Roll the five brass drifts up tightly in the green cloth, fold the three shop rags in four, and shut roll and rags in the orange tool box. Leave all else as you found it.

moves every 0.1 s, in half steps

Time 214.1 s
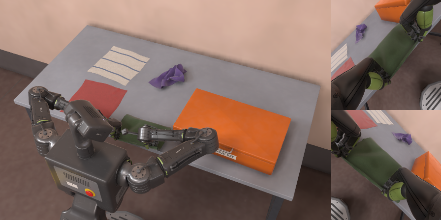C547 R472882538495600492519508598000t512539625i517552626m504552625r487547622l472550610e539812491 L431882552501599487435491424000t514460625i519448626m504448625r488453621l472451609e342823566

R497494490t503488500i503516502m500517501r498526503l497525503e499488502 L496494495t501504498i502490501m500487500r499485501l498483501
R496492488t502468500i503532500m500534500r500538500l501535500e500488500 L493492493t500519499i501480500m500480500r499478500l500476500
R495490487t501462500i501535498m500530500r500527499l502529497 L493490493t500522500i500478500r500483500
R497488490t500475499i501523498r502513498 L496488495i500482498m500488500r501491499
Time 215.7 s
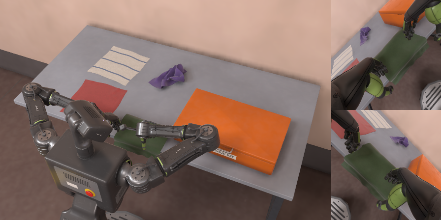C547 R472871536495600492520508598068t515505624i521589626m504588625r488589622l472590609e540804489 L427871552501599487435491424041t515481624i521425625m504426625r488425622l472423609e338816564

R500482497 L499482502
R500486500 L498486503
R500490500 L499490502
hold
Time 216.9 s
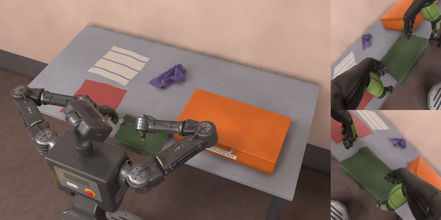C547 R471867542495600493523508597068t515505624i521589626m504588625r488589622l472590609e538801492 L423866562505599491426498433041t515481624i521425625m504426625r488425622l472423609e327815558

R497496532504506498500 L479490547508520489500
R500496532504506498500 L481492548509522491500
R500496532504506498500 L483494549509522491500
R501498533503506500500 L485494548508522489500
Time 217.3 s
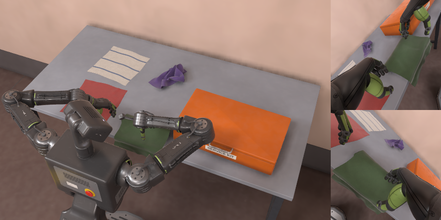C547 R471867549497600496527505596068t515505624i521589626m504588625r488589622l472590609e535801496 L419865573511599496416507446041t515481624i521425625m504426625r488425622l472423609e319815551

R501498533503506500500 L488496548508522489500
R500498532504504498500 L491496547508522489500
R500500532504504498500 L491498547505520489500
R501502533501504498500e486498517 L493502549504520488500
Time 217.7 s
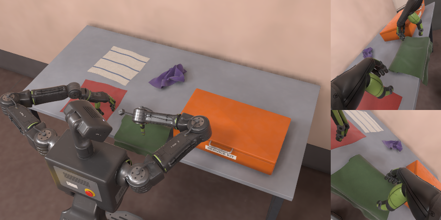C547 R471867557498600497531503595068t515505624i521589626m504588625r488589622l472590609e532802500 L417865584519598497410517460041t515481624i521425625m504426625r488425622l472423609e316817549

R503502531501504498500e487498515 L494504550505520486500
R503504531e487502515 L495506548505520486500
R503508531503502500500 L497506549505520486500
R503510531503504500500 L499510550505520486500
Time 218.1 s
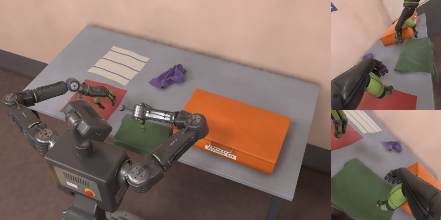C547 R471869564498600498532502595068t515505624i521589626m504588625r488589622l472590609e529803503 L417866594528596497407526473041t515481624i521425625m504426625r488425622l472423609e318820550

R503512531501504498500 L502512550505520486500
R500514532501504498500 L502514550505520486500e533522526
R501514530503504500500 L503516548505520486500e538524526
R503512527503502500500 L503514544504518488500
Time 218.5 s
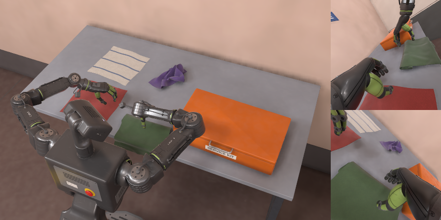C547 R472872572499600499535501594068t515505624i521589626m504588625r488589622l472590609e526805507 L417870606538592494408538490041t515481624i521425625m504426625r488425622l472423609e324825555

R504510522503502500500 L506512536504514491500
R501508516 L506508526503510492500
R500506510 L505506518503508495500
L501502508501504498500
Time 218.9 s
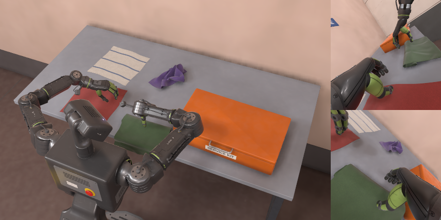C547 R472875575500600500536500593068t515505624i521589626m504588625r488589622l472590609e524807509 L418872612542590493409542497041t515481624i521425625m504426625r488425622l472423609e331830559

hold
hold
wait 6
R502500497t500496500i500504500m500504500r500504500l500504498 L502496497
R501504496
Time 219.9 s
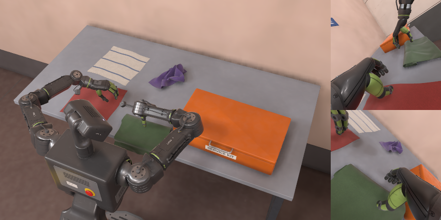C547 R472875575500600500536500593069t515505624i521589626m504589625r488590622l473590609e524807508 L418872612542590492409542497041t515481624i521425625m504426625r488425622l472423609e332830559

R499510494
R497512493497500500500
R497514493
R499514494
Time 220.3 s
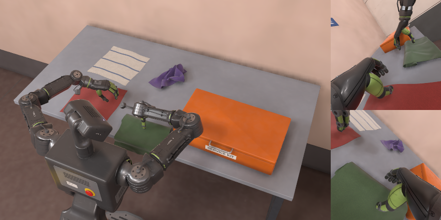C547 R472878575499600499536502593075t515502624i521592626m503592625r488593622l473590609e524809509 L418872612542590492409542497041t515481624i521425625m504426625r488425622l472423609e332830559

R501514496
R501514496499500502500
R501514496
R501514498e495500504
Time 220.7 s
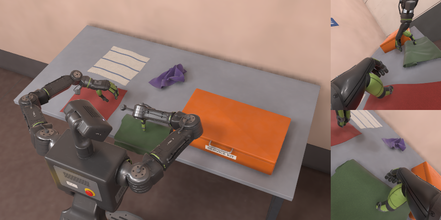C547 R471881574499600498536503593075t515502624i521592626m503592625r488593622l473590609e524811509 L418872612542590492409542497041t515481624i521425625m504426625r488425622l472423609e332830559

R501512498e495500504
R501512498
R500514497
R501514498
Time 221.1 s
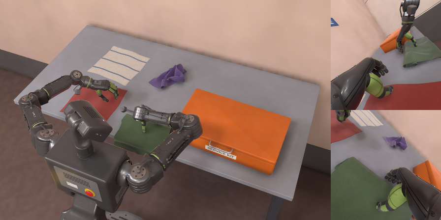C547 R471885574499600498536502593075t515502624i521592626m503592625r488593622l473590609e523812510 L418872612542590492409542497041t515481624i521425625m504426625r488425622l472423609e332830559

R501512498
R501510498
R500506497
R501504496
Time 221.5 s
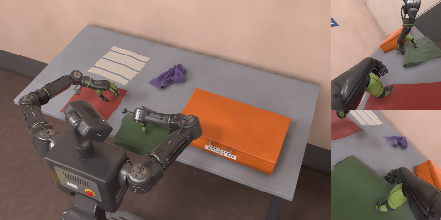C547 R471887574499600498536502593075t515502624i521592626m503591625r488593622l473590609e523814510 L418872612542590492409542497041t515481624i521425625m504426625r488425622l472423609e332830559

R501504496m501501501
Rm501501501
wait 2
Rm501502501
Rt500507501i500496500m500495501r500495500l499495501
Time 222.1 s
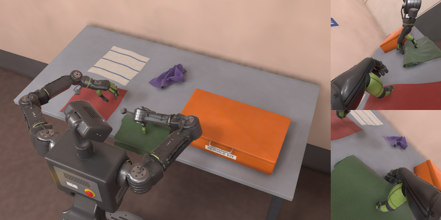C547 R472887574499600499536501593075t515502624i521592626m504591625r488593622l473590609e523814510 L418872612542590492409542497041t515481624i521425625m504426625r488425622l472423609e332830559

Rl499495501 L501498498
Rt500506500i500496500m500495500r500495500l499497500
R501506496497500500500t500503500i500496500m500495500r500495500l499502499
Rt500503500i500496500m500495500r500495500l499503498
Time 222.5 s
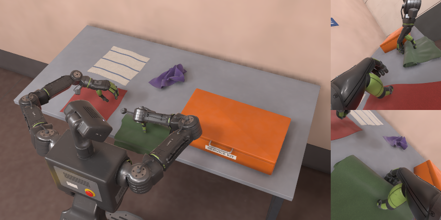C547 R472887575500600499536501593065t515508625i521588626m504589625r488587622l473582611e523814510 L418872612542590492409542497041t515481624i521425625m504426625r488425622l472423609e332830559

Rt500504500i500495500m500500501r500495500l499507498
R500504493i500495500r500495500l499508498
Rt500504500i500495500r500495500
Rt500504500i500495500r500495500
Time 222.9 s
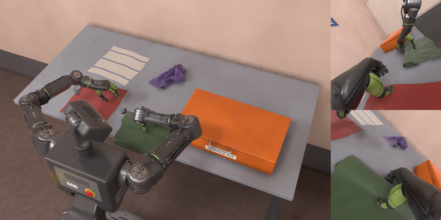C547 R472887574500600499536501593059t515512625i521582625m504589625r488581622l472589609e523814510 L418872612542590492409542497041t515481624i521425625m504426625r488425622l472423609e332830559

Rt500504500i500495500r500495500
Rt500504500i500495500r500495500
Rt500504500i500495500r500495500
Ri500495500r500495500
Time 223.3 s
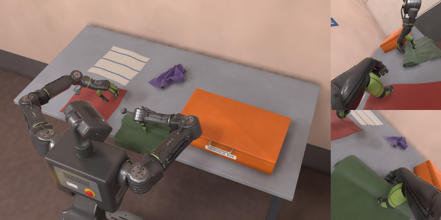C547 R472887575500600499536501593055t515514625i521578626m504589625r488578622l472590609e523814510 L418872612542590492409542497041t515481624i521425625m504426625r488425622l472423609e332830559

Ri500494500r500494500
Rt500504500
Ri500494500r500499499
Rt500499500i500493500m500501500
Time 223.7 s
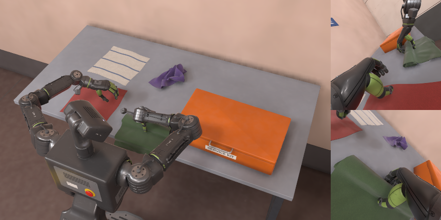C547 R472887575500600499536501593055t515513625i521577626m504589626r487577622l472590609e523814510 L418872612542590492409542497041t515481624i521425625m504426625r488425622l472423609e332830559

hold
Rt500504499i500495499m500499500
Rt501514498i499491498m500496499r500499500
Rt501523496i499487497m500493499r500498500
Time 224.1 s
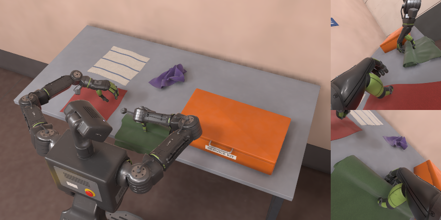C547 R472887575499600499536501593053t515514624i521577626m504587625r487577621l472590609e523814510 L418872612542590492409542497041t515481624i521425625m504426625r488425622l472423609e332830559

Rt501524495i499485497m500493499r500497500l500499500
Rt502524495i500484497
Rt502524495i500483497m500497500
Ri500482497r500497499l500498500
Rm500498500
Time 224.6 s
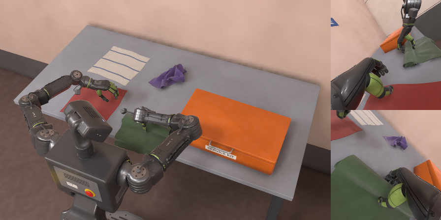C547 R472887574499600499536501593049t515516624i521578626m504580624r487578622l472588609e523814510 L418872612542590492409542497041t515481624i521425625m504426625r488425622l472423609e332830559

Rt501525495i499481497
Rl500499500
Rm500499500l500499500
Rl500499500
Rt502531492i499477495m500497499l500498500
Rt503533491i499476495m500496499r501496500
R501504496l500498500
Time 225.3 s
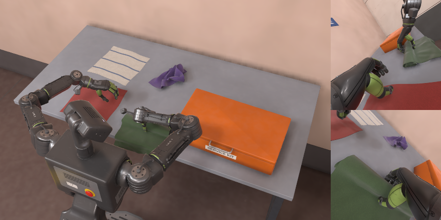C547 R471887574499600499536501593048t515516624i521578626m504579624r487578621l472584609e523814510 L418872612542590492409542497041t515481624i521425625m504426625r488425622l472423609e332830559

R501502496l500498500
R501500496t503533491
R501498496t503534491i500475495m501496500l500498500
R501494496
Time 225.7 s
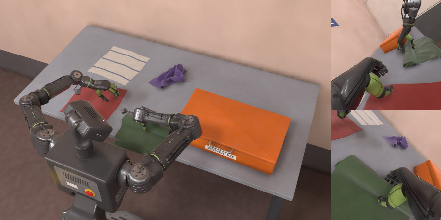C547 R471887574499600498536502593047t515517624i521578626m504579624r488578622l472582609e523814510 L418872612542590492409542497041t515481624i521425625m504426625r488425622l472423609e332830559

R501492496m500495500l500498500
R501490498i499474494m500495499
R501488498t503534490l500498500
R501488498m500494499
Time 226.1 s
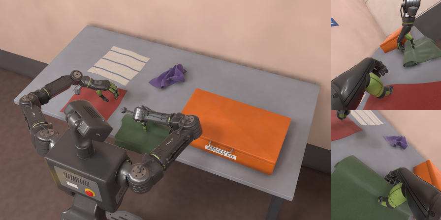C547 R472885574499600497536503593047t515517624i522578626m504579625r488578622l472580609e523813510 L418872612542590492409542497041t515481624i521425625m504426625r488425622l472423609e332830559

R501486498r500496499l500498500
R501484498t503534490r500496499
R501488496t503532490i499475494m500495499r500496499l500498500
R501492496t502528491i498475494m500495499r500497500
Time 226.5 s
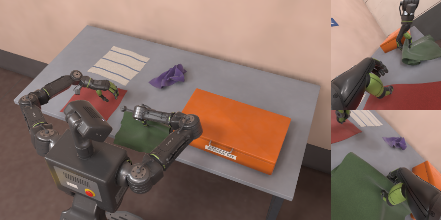C547 R471883574499600497536503593015t517539619i522564624m504574624r488574621l472578609e523812510 L418872612542590492409542497041t515481624i521425625m504426625r488425622l472423609e332830559

R501492498i499480495m500495499r500497500l500498500
Rt501514495i499484495m500495499
R501490498t502516494i499483495m500496499r500497500
Rm500497500l501498500
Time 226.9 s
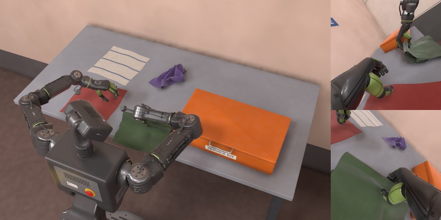C547 R471883574499600497536503593011t516539621i521562625m504568623r488571621l472577609e523811509 L418872612542590492409542497041t515481624i521425625m504426625r488425622l472423609e332830559

Rt502518493i499483495m500497500r500498500
Rt502519492i499482494m500497500r500497500
Rt502520492i499481494m500497500l500498500
Rr500497500
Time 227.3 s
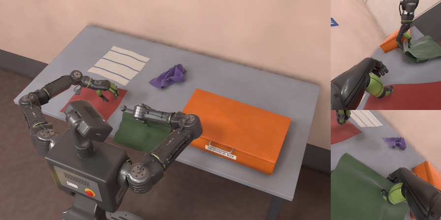C547 R471882574499600497536503593011t516538622i520561626m504566624r488568621l473576609e523811509 L418872612542590492409542497041t515481624i521425625m504426625r488425622l472423609e332830559

Ri500481493m500497499r500497500
Rt503522490i500480493m500496499l500498500
Rr500497499
Rr500496499
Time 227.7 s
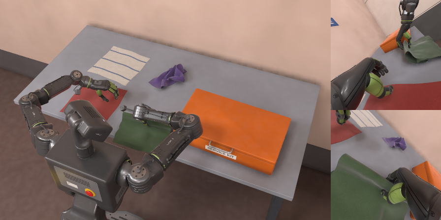C547 R472882574499600498536503593010t516538622i522560626m504566624r488567621l473574609e523811509 L418872612542590492409542497041t515481624i521425625m504426625r488425622l472423609e332830559

Rt503523490l500498500
Ri498480493
Rm500496499
Rt503524489i498480492l500498500
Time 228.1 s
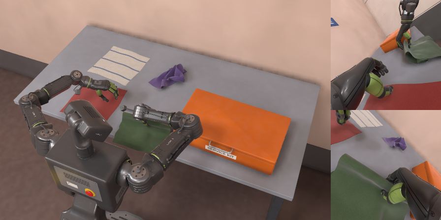C547 R471882574499600498536503593010t516537622i521560626m504565624r488567621l473573609e523811509 L418872612542590492409542497041t515481624i521425625m504426625r488425622l472423609e332830559

hold
Rt503525489
Ri500480492r500497499l500498500
hold
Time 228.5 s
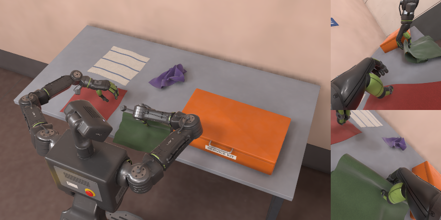C547 R471882574499600498536503593010t516537622i519560626m504565624r488566621l473571609e523811509 L418872612542590492409542497041t515481624i521425625m504426625r488425622l472423609e332830559

hold
Rl500498500
hold
R501496498
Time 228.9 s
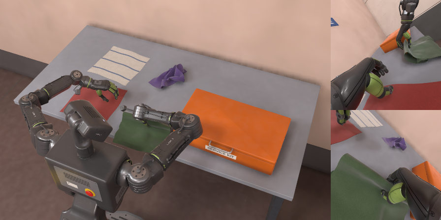C547 R471882574499600498536503593010t516537622i519560626m504565624r488566621l472570609e523811509 L418872612542590492409542497041t515481624i521425625m504426625r488425622l472423609e332830559

R502498501500502500500l500498500
R502498504
R503498507499504502500i501479492
R504500508497506500500l500498500
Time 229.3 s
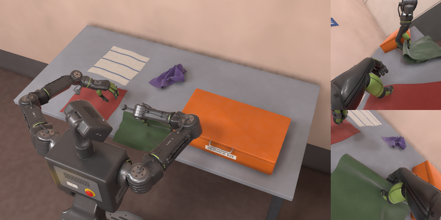C547 R472883576498600497538504592010t516537623i522560626m504564624r488565621l472569609e523812510 L418872612542590492409542497041t515481624i521425625m504426625r488425622l472423609e332830559

R505502511
R505502511499504502500m500496499
R505502511499504502500l500498500
R506504512500504500500
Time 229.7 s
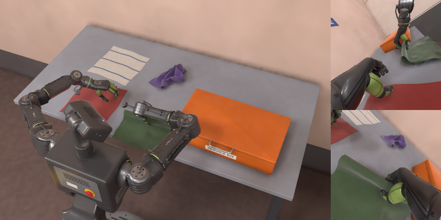C547 R472883578498600495541505591010t516537623i524559626m504564624r488566621l472568609e521812511 L418872612542590492409542497041t515481624i521425625m504426625r488425622l472423609e332830559

R506504512500504500500
R506506509500504500500l500497499
R506506509501504498500e490496508
R505508511501504498500e490498508
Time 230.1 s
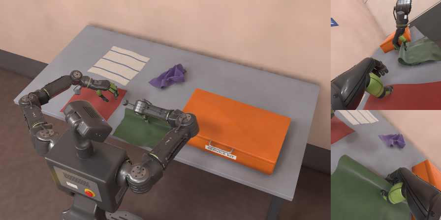C547 R473883581498600495544506590010t516537623i524559626m504564624r488566621l472566609e520812512 L418872612542590492409542497041t515481624i521425625m504426625r488425622l472423609e332830559

R506508512501504498500
R505510511500504500500t503526489
R506510509500504500500
R508510510501504498500
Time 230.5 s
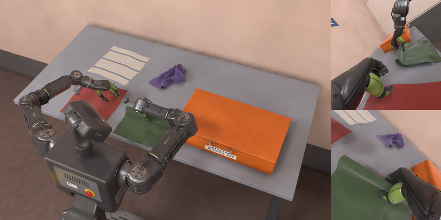C547 R474883583497600495546506588010t516536623i524559626m504564624r488566621l472566609e518812513 L418872612542590492409542497041t515481624i521425625m504426625r488425622l472423609e332830559

R508512510501504498500
R506512512
R505512511501504498500
R506512509
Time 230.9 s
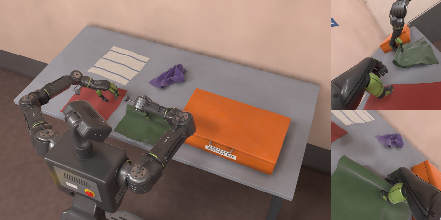C547 R475883586497600495549506587010t515536623i524559626m504564624r488566621l472567609e517813515 L418872612542590492409542497041t515481624i521425625m504426625r488425622l472423609e332830559

R507512507501504498500
R505514506
R505514503
R504512501
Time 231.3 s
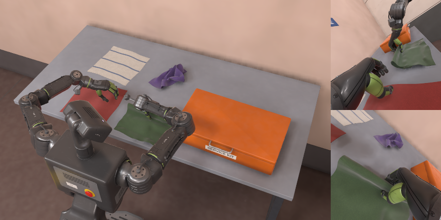C547 R475883588497600495550506586010t515536623i524559626m504564624r488566621l472567609e516814515 L418872612542590492409542497041t515481624i521425625m504426625r488425622l472423609e332830559

hold
hold
hold
R504510498t503524490i496482493m500497499r500498500l501500500
R504508501t501509497i498494497m500503500r500503500l500504501
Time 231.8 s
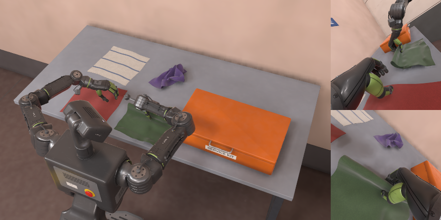C547 R475883588497600495550506586010t515537623i522559626m504564624r487566621l472567609e516814515 L418872612542590492409542497041t515481624i521425625m504426625r488425622l472423609e332830559

R506504502t500489501i498511499m500510501r500509501l500510501
R506498502t501480501i500514499m500512501r500511500l500512500
R504494501t501478502i499517499
R501490498502500501500t500481501i499512499r500504500
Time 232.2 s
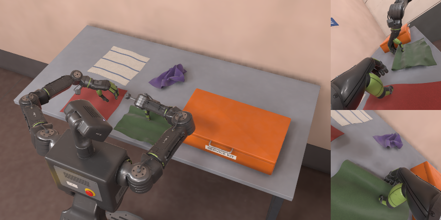C547 R476883589498600495550505586043t515518624i521576625m504577625r487577621l473579609e516813515 L418872612542590492409542497041t515481624i521425625m504426625r488425622l472423609e332830559

R501488498t500488500
R503490500t500497500i500501500
R502492501t500504500i501497501
R502494501t500506500
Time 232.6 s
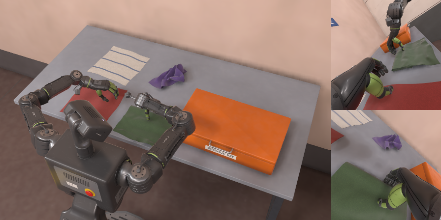C547 R476881590497600496550505586049t515514624i521578625m504577625r487577622l473580609e516813515 L418872612542590492409542497041t515481624i521425625m504426625r488425622l472423609e332830559

hold
Rt500502500i500499500
hold
hold
R502488497t500503500i500498500r500496500l500496500
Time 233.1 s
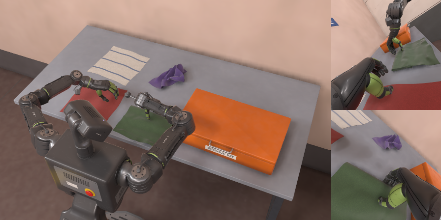C547 R476881590497600496550505586045t515517624i521577626m504577625r487577622l473580609e516813515 L418872612542590492409542497041t515481624i521425625m504426625r488425622l472423609e332830559

R502478497500498500500t501513498i500493499m500497499
R502468497500496500500t500504500i500497500m500499500r500497500
R503462495500494500500t501514497i499492498m500495499e502474497
R502466494500494500500t500501500i500498500m500500501e503474495
